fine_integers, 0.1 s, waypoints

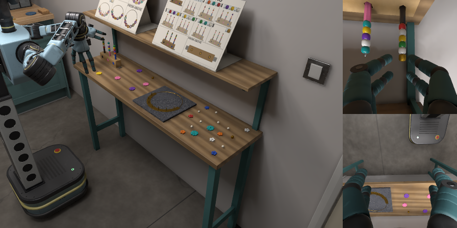R 251 -351 1071, 0 0 -100, 0 100 0, 112, tips 19 -66 131, 19 66 131, -19 66 131, -19 -66 131. L 637 160 978, 86 10 -50, -11 99 0, 26, tips 18 21 131, 19 -21 131, -19 -21 131, -19 21 131. Base. Camera -286 -1594 1706, 54 61 -58, 75 -66 1
25059,-35092,107127,-38,-31387,-74,11170,1852,-6587,13115,1857,6571,13121,-1857,6572,13121,-1857,-6575,13119,63714,16009,97753,-1149,20939,679,2579,1818,2111,13111,1857,-2088,13113,-1857,-2062,13094,-1857,2053,13091,0,0,0

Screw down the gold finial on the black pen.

25133,-35020,107125,9,-31411,22,11170,1852,-6583,13117,1857,6567,13123,-1857,6567,13123,-1857,-6567,13123,65082,16665,97526,-1159,20928,596,2558,1816,2182,13109,1857,-2079,13110,-1857,-2036,13084,-1857,2014,13101,7,2,0
